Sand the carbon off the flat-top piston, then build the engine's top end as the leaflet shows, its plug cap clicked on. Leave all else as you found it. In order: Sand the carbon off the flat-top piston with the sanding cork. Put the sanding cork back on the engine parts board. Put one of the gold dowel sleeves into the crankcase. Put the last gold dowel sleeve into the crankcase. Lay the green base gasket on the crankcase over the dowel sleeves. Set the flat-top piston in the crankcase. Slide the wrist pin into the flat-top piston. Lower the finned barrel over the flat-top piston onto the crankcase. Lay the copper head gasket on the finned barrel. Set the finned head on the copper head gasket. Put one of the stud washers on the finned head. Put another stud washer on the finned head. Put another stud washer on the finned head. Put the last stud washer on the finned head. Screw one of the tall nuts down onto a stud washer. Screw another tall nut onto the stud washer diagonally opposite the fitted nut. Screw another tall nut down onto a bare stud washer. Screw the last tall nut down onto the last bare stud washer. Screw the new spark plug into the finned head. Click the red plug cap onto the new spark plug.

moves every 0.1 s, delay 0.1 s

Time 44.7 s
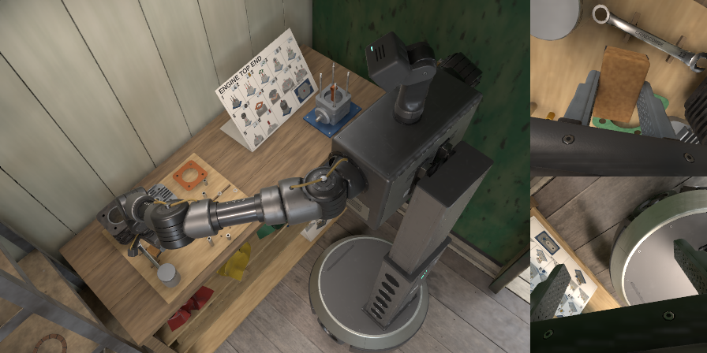C557 R620948497500600500545500411110e629820521 L381847411500600499416500555039e424744380

L547513538
L551506538
L553502535
L553502531e500501511
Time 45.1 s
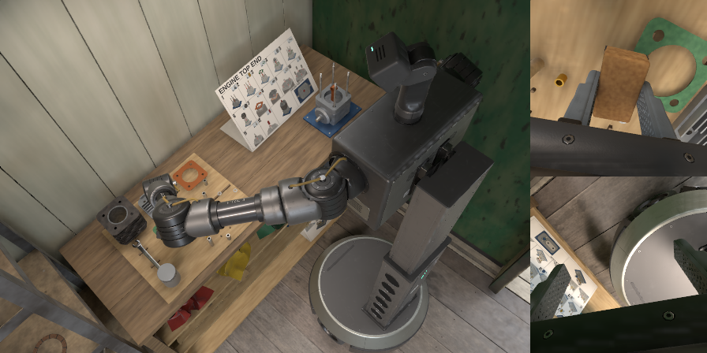C557 R620948497500600500545500411110e629820521 L403852430500600500416500555039e424748384

L545509524e500505515
L530521516e501511517
L515528507e503518511
L504524503e503515507
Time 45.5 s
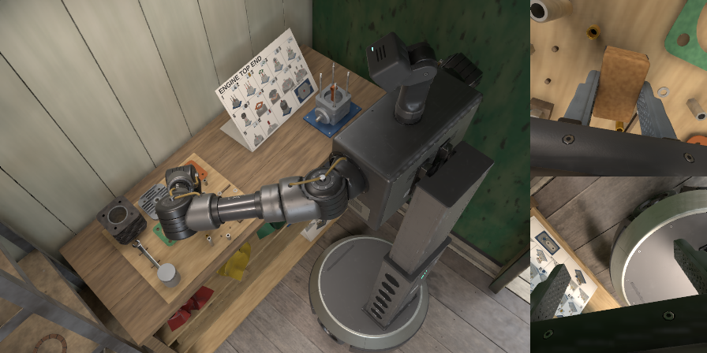C557 R620948497500600500545500411110e629820521 L417859437500600500416500555039e424752390

L500515499e502509503
L500507499e501504500
hold
hold
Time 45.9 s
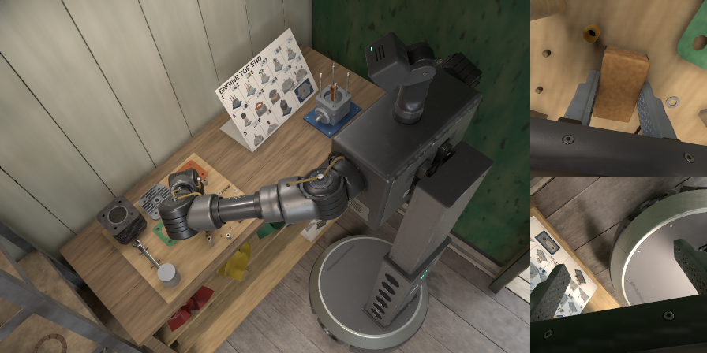C557 R620948497500600500545500411110e629820521 L417863437500600500416500555039e425754391

hold
L499500500500500500514
hold
hold
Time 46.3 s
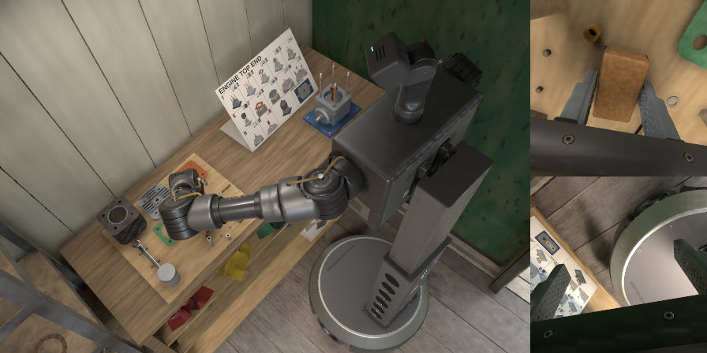C557 R620948497500600500545500411110e629820521 L417863437500600500416500555053e425754391

hold
L500498500
L500490500
L500481499501503501500
L500478497503517502500
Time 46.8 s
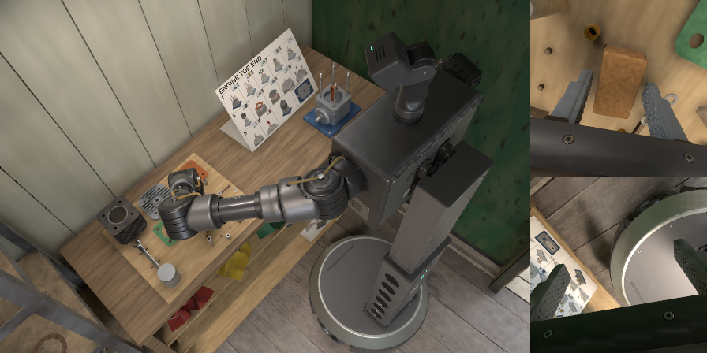C557 R620948497500600500545500411110e629820521 L417859437500600500417500556053e424752389

L500481495505533504500e498484478
L500487492506544506500e499484474
L500491489507548508500
L500494488506550509500
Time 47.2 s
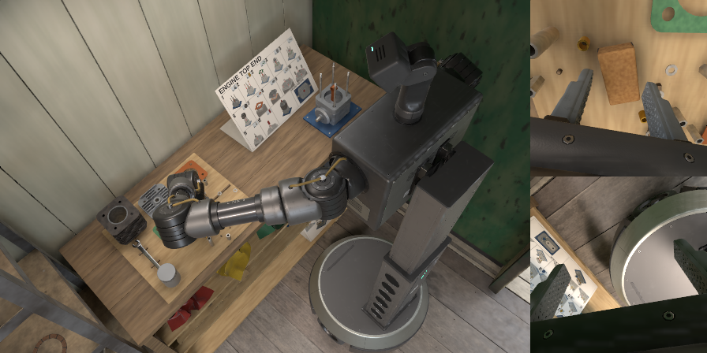C557 R620948497500600500545500411110e629820521 L417854435495600508451490587053e424747382

L500496488506550511500
L500497488505549513500
L501498487504548514500e506495470
L501499488503548516500e508499469
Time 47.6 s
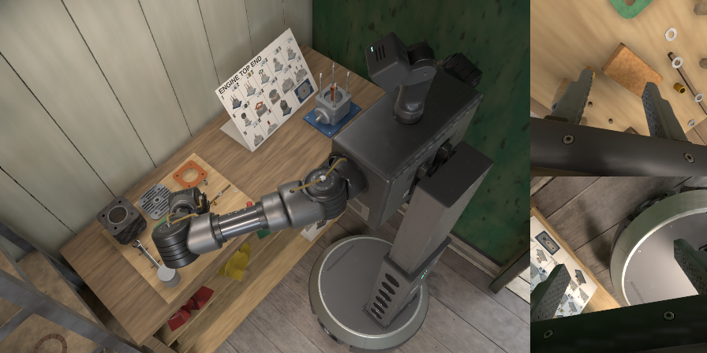C557 R620948497500600500545500411110e629820521 L417852429488597522529482594053e427745366

L500501488503547517500e510504469
L500504488502542517500
L500506490501536516500
L500506494501527512500
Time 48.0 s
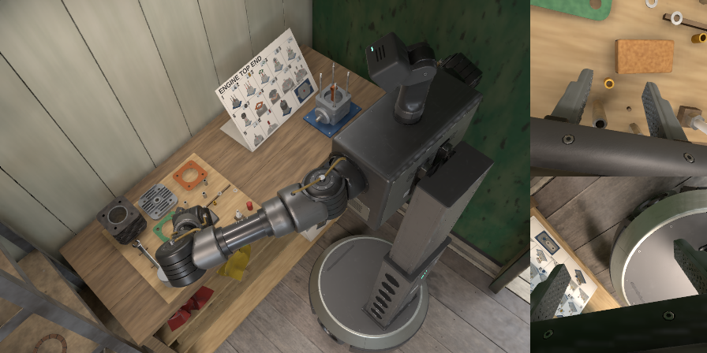C557 R620948497500600500545500411110e629820521 L417853425482593533580494560053e431746355

L500506498500518508500
L500504500500509504500
L500502500
hold
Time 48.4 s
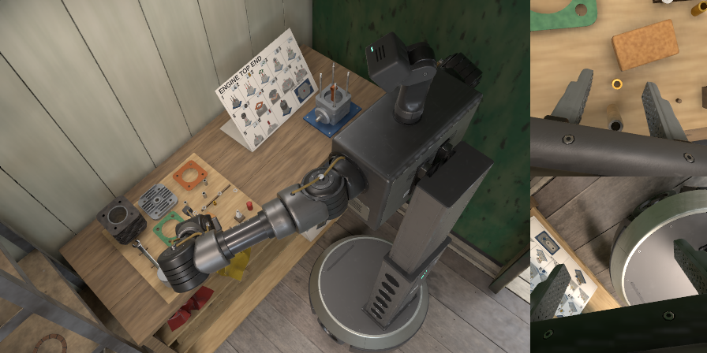C557 R620948497500600500545500411110e629820521 L417855424481591536589500546053e432747354

hold
hold
L500502501500500500469
L500504501
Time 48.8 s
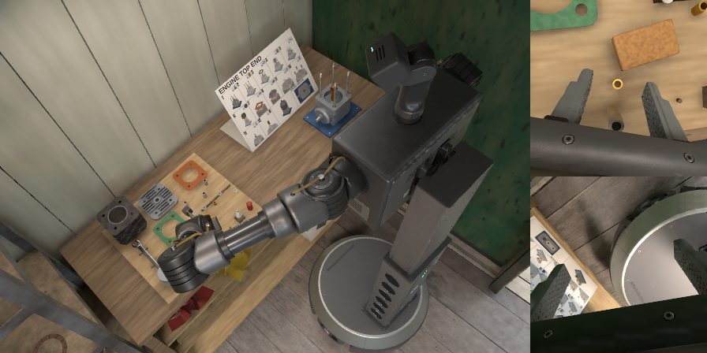C557 R620948497500600500545500411110e629820521 L417855424481591536589500546053e432747354

L501505501
L501505500
L501506500
L501506500e501506500
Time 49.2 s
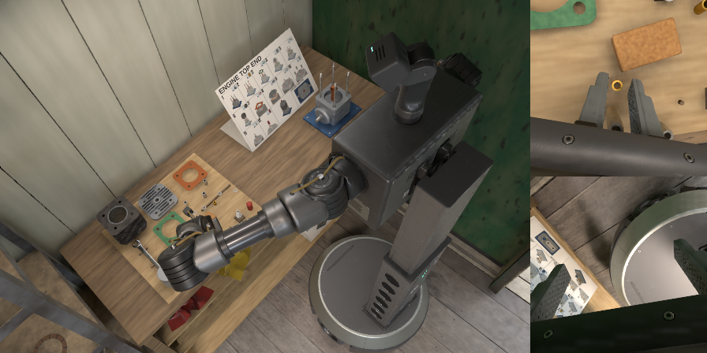C557 R620948497500600500545500411110e629820521 L417858424481591536589500546022e431748355

L500507500
L500509500
L500511500
L500511500
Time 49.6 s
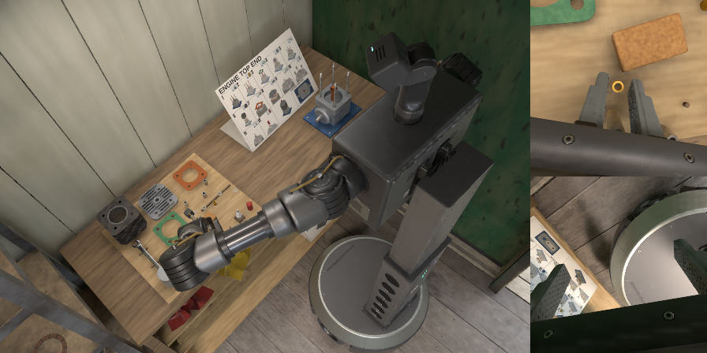C557 R620948497500600500545500411110e629820521 L417861424482591536589500546022e431750356

L500507500
hold
hold
L501499500500500500485
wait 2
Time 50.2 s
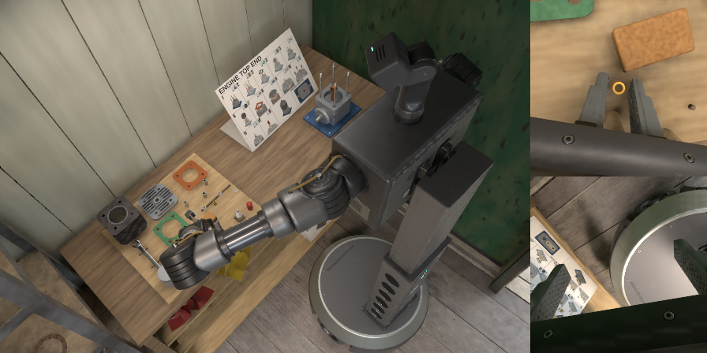C557 R620948497500600500545500411110e629820521 L418863424482591536589500546022e431752357

hold
hold
hold
L500498500
L500489500500501500500
